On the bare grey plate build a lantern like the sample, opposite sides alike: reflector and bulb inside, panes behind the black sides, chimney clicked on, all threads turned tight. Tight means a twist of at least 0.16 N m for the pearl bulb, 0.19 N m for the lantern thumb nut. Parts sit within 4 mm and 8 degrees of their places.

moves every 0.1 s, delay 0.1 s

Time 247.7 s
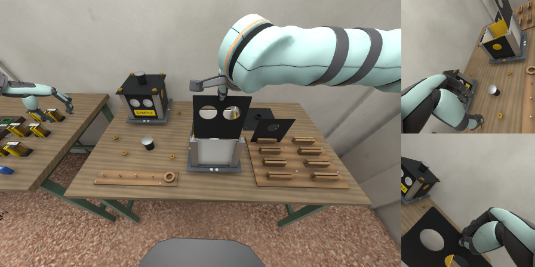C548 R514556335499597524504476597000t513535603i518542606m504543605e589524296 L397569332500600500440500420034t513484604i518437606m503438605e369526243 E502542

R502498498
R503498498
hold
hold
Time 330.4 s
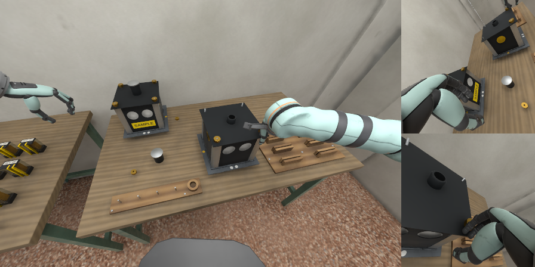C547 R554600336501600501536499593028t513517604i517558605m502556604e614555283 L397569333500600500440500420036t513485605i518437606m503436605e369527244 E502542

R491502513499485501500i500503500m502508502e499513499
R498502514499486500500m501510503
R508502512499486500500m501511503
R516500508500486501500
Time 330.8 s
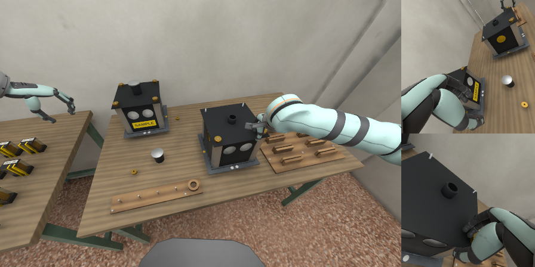C547 R552600341501600500515500599032t513517604i518561605m504562605e615559282 L398570333500600500440500420036t513485605i518437606m503436605e370527244 E502542

R520498502501486501500m499500500
R521498498500486500500m499497499
R520499498500487500500
R519499497500487500500m500496499
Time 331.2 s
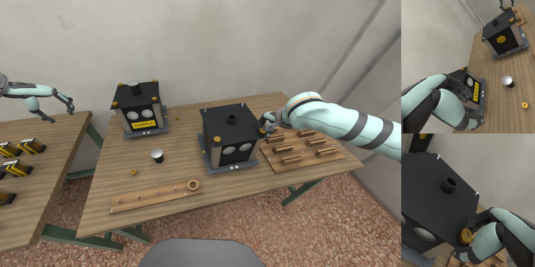C547 R559600342500600500493500600035t513517604i518565606m503564605e620559275 L397569332500600500440500420036t513485605i518437606m503436605e369526243 E502542

R517499493500487500500i499495499m500498500
R513499489500486500500i499494499m500499500
R505500485500486500500i500493499
R497499486500487500500
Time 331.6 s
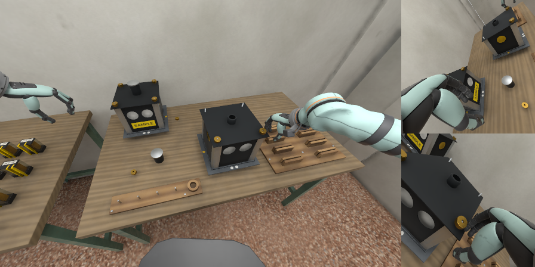C548 R565600339500600500473500596033t513517604i517562605m503561605e625557266 L397570332500600500440500420036t513485605i518437606m503436605e369526243 E502542

R491499489499486500500
R487499492499486500500
R486500494500486500500i501501501
R484500496500486501500i500502501m501503501
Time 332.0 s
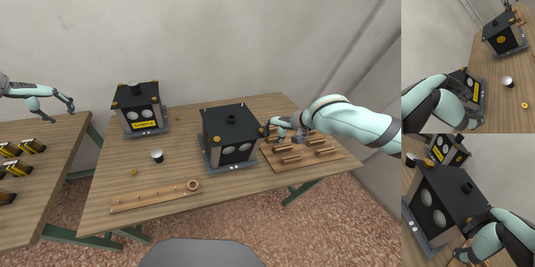C547 R562600336501600501455500589028t513517604i518559605m502556604e626557264 L397569333500600500440500420036t513485605i518437606m503436605e369526244 E502542

R482500501499485501500i500502500m502509502
R486501508499485500500i500502500m502513503
R493502514499486499500m502514504
R502502517499486499500m501512503
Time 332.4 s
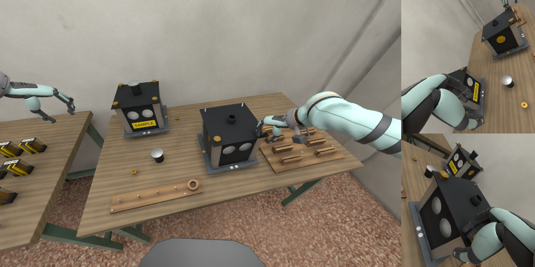C547 R558600338500600501437499577031t513517604i518561605m504559604e625559267 L397570333500600500440500420036t513485605i518437606m503436605e369527245 E502542

R510500516499486500500
R514498513500486501500m499500500
R514498511501486500500m499495499
R515499510501487499500m499494499
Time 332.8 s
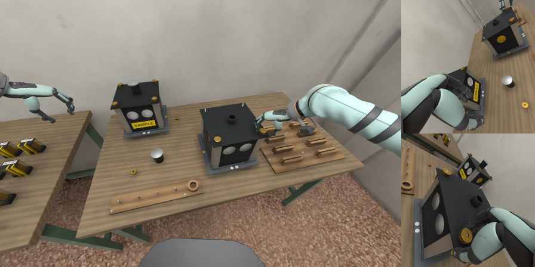C548 R561601344499600500422500562036t513517604i518564606m504567606e622561270 L397570332500600500440500420036t513485605i518437606m503436605e369526243 E502542

R516499507500487500500
R516500501500487500500i499494499
R514500493500487499500i499493499
R508499487500486499500i500492499
